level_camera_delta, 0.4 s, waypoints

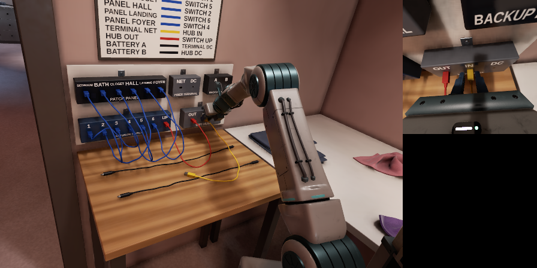R 72 446 1046, -35 72 60, 87 1 49, 24. Base. Camera 555, 5 45 89, 99 -11 0

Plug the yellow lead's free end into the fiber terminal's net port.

R512474452499504499500 B500500500
